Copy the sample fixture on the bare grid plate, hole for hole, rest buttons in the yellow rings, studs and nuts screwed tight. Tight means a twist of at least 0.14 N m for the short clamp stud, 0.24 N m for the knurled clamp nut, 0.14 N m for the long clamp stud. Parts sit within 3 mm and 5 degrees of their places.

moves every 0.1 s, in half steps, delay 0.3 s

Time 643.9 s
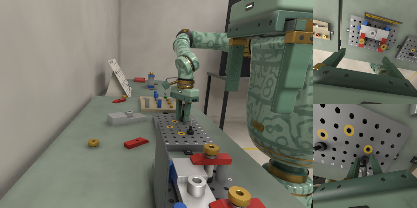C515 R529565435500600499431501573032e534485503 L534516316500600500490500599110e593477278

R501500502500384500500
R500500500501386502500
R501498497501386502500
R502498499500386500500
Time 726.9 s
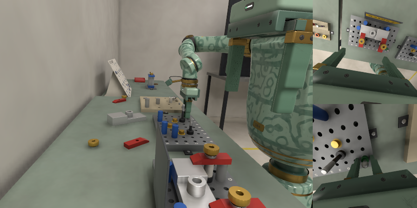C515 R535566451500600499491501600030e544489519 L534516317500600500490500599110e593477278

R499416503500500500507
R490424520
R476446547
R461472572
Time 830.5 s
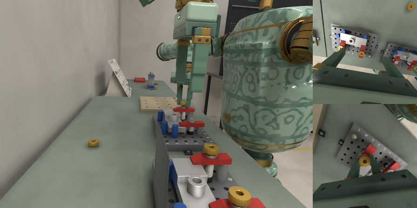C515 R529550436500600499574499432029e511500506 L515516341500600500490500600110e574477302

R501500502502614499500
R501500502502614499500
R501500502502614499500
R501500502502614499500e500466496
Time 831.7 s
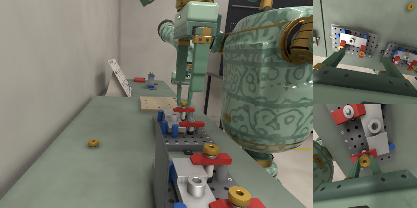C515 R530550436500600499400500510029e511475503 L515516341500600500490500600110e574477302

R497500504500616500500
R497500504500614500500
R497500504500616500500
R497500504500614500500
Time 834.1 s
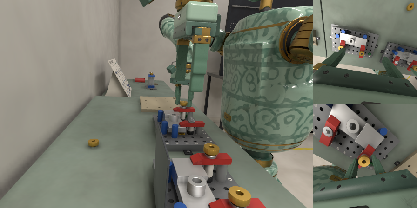C515 R529550436501600499412501548040e512469501 L515516341500600500490500600110e574477302

R502500499500386500500
R502500499500386500500
R500500500500386500500
R501500502500386500500e498544510
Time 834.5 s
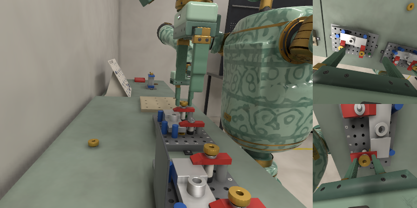C515 R529550436501600499406500467040e511478504 L515516341500600500490500600110e574477302

R503498501500386500500
R502500499498388501500
R502500499498386501500
R502500499500384500500e503544501
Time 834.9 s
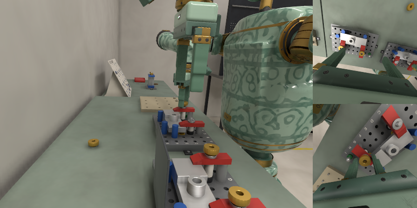C515 R529550436501600499461500408040e510486505 L515516341500600500490500600110e574477302

R502498499500384500500
R500500500498386501500
R500500500498386501500
R502500499500386500500e505542497
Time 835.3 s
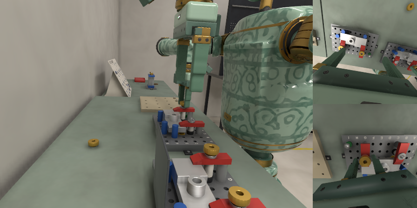C515 R529550436501600499542499409040e511494506 L515516341500600500490500600110e574477302

R502498499500384500500
R502500499498386501500
R500500500498394501500
R501500502501432502500e506528495
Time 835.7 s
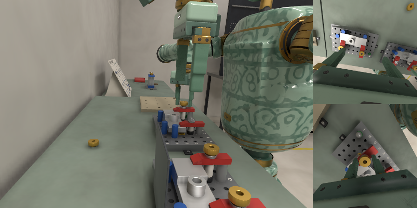C515 R529550436501600499595499470040e512503506 L515516341500600500490500600110e574477302

R500500500501474502500
R502500499
hold
hold
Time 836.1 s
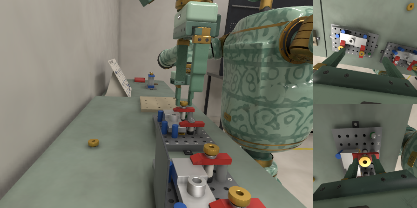C515 R529550436500600499595500530040e513510505 L515516341500600500490500600110e574477302

hold
R500498500500500500460
hold
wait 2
R501500502500526500500
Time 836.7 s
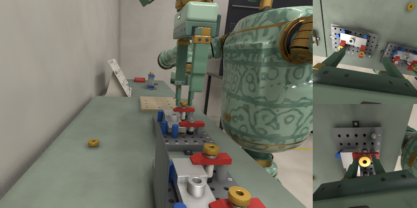C515 R529550436500600499595500530030e513511505 L515516341500600500490500600110e574477302

R501500502500570500500
R501500502500602500500
R501500502500612500500
R501500502500614500500e493462503
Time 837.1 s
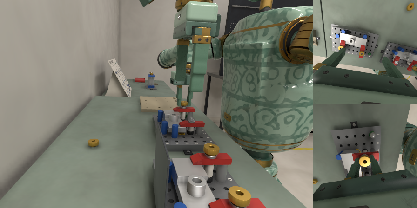C515 R529550436500600499599500517030e513510505 L515516341500600500490500600110e574477302

R501500502502614499500
R501500502502614499500
R501500502500612500500
R501500502500616500500e497464499
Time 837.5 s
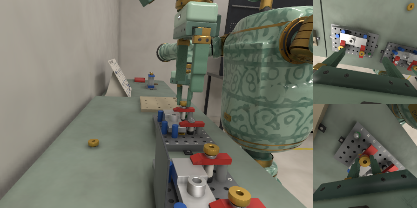C515 R529550436500600499580499440029e511501506 L515516341500600500490500600110e574477302

R501500502502616499500
R501500502500614500500
R501500502500614500500
R501500502502616499500
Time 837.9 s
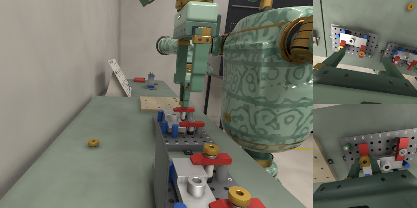C515 R529550436500600499510499400029e510493506 L515516341500600500490500600110e574477302

R499500503500614500500
R499500503500614500500e502468499
R499500503500616500500
R499500503500614500500
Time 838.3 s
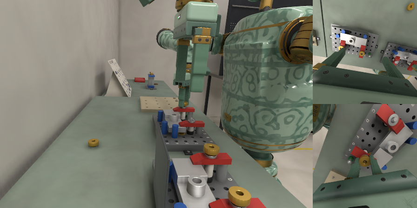C515 R529550436500600499433500426029e510484504 L515516341500600500490500600110e574477302

R499500503500614500500
R499500503500616500500
R499500503500614500500
R499500503500614500500
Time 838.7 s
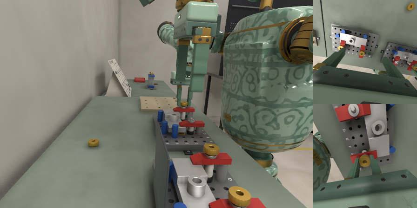C515 R529550435500600499400500500029e511477503 L515516341500600500490500600110e574477302

R497500504500614500500
R498500505502614499500
R498500505502614499500
R498500505500614500500e514462487
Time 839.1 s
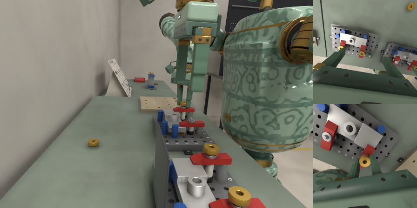C515 R530550435500600499432501574029e513468500 L515516341500600500490500600110e574477302

R498500505500614500500
R498500505502612499500
R498500505502614499500
R496500506503590501511
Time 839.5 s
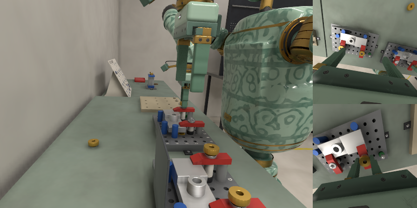C515 R530550435501600499509501600029e515459497 L515516341500600500490500600110e574477302

R496500506503548501500
hold
hold
R502498499500474500500
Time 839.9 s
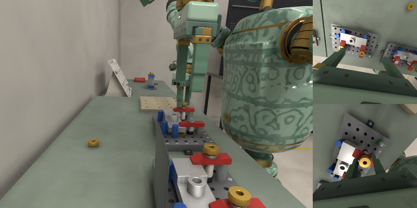C515 R529550436500600499571500570040e519451492 L515516341500600500490500600110e574477302

R502498499500430500500
R502500499500398500500
R502500499500386500500e476548529
R502500499500384500500
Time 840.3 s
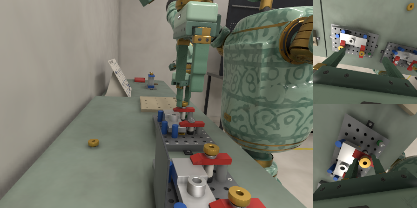C515 R529550436500600499563500577040e520451492 L515516341500600500490500600110e574477302

R503500501500384500500
R502500499499384498500
R500500500499386498500
R500500500500386500500
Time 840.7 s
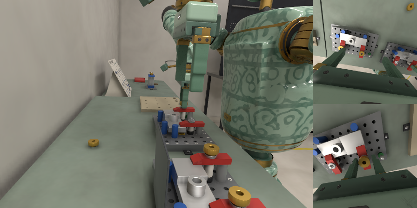C515 R529550436500600499487501599040e515460497 L515516341500600500490500600110e574477302

R502500499500386500500
R502500499500384500500
R502500499498386501500
R502500499498388501500e493542514
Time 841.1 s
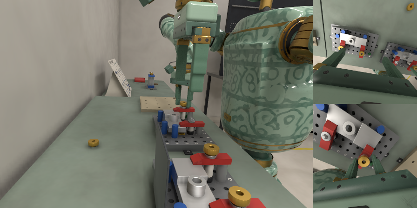C515 R529550436501600499418501557040e513468501 L515516341500600500490500600110e574477302

R503500501500386500500
R500500500500384500500
R500500500500386500500
R500500500498386501500e498542505
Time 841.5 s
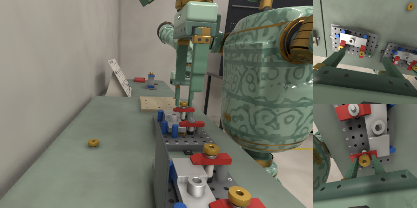C515 R529550436501600499403501477040e511477503 L515516341500600500490500600110e574477302

R502498499498388501500
R503498501498386501500
R502500499501386502500e501542502
R502500499500386500500
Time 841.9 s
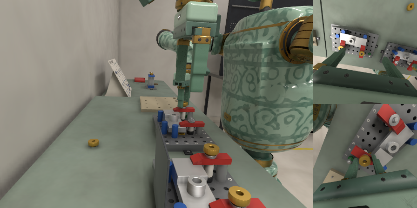C515 R529550436501600499452500412040e510485505 L515516341500600500490500600110e574477302

R502500499500386500500
R500500500498386501500
R502500499498384501500
R503500501498386501500e506544499
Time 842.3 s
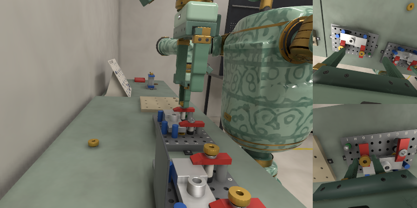C515 R529550436501600499532499405040e510494506 L515516341500600500490500600110e574477302

R503500501500386500500
R500500500500388500500
R499498498498386501500e511542495
R502498499498410501500
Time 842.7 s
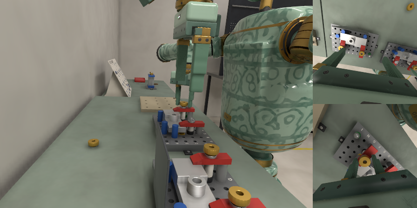C515 R529550436501600499592499460040e511502506 L515516341500600500490500600110e574477302

R503500501500454500500
hold
R500500500
hold
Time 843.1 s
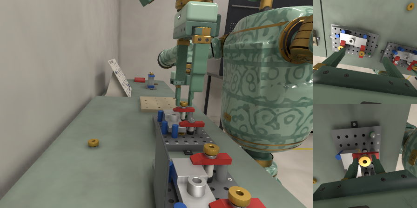C515 R529550436501600499596500529040e513510505 L515516341500600500490500600110e574477302

R500498500500500500460
hold
hold
hold
R500500500500526500500
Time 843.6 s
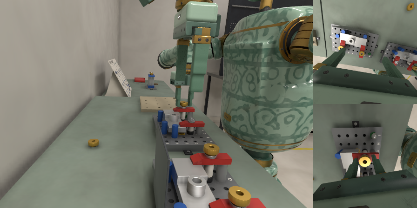C515 R529550436501600499595499531038e513510505 L515516341500600500490500600110e574477302

R501500502501570502500
R501500502501602502500e491466504
R501500502500612500500
R501500502500616500500
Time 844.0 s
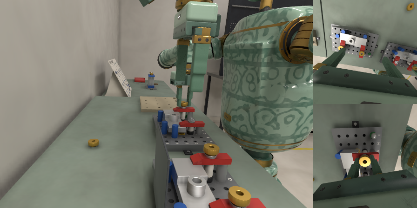C515 R529550436501600499597499525030e513509505 L515516341500600500490500600110e574477302

R501500502502614499500
R501500502502614499500e495462498
R501500502502614499500
R501500502502616499500
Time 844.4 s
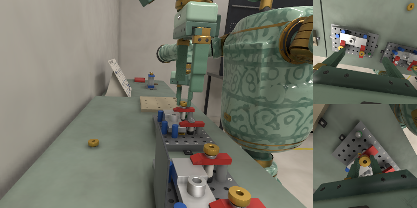C515 R529550436500600498586499449030e511502506 L515516341500600500490500600110e574477302

R501500502502614499500
R501500502502614499500e498464496
R501500502503616501500
R499500503503614501500
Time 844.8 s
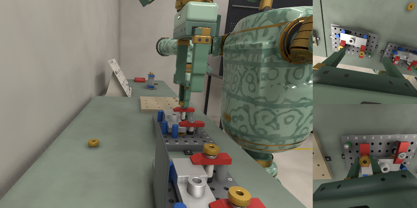C515 R529550436501600499520499402030e510493506 L515516341500600500490500600110e574477302

R499500503502614499500
R499500503502614499500
R499500503502614499500e504464489
R499500503502614499500
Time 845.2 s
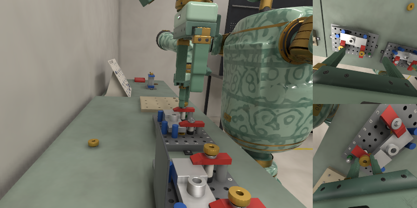C515 R529550436500600499441499419030e510485505 L515516341500600500490500600110e574477302

R499500503500614500500
R499500503503614501500
R498500501503616501500
R498500501500614500500e508464489
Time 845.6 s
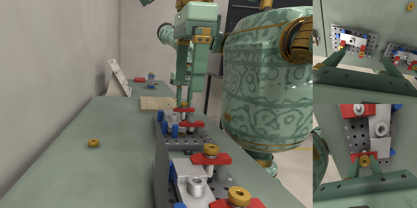C515 R529550436501600499401501489030e511477503 L515516341500600500490500600110e574477302

R496500502500614500500
R496500502503616501500
R497500504503616501500
R495500504503616501500
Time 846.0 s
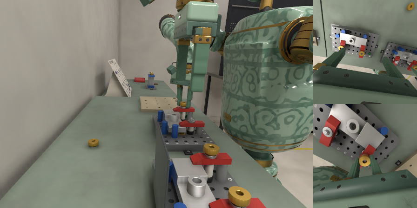C515 R530551436501600499425502566029e513468501 L515516341500600500490500600110e574477302

R495500504503612501500
R495500504503612501500e517462479
R494500507503614501500
R494500507503590501511
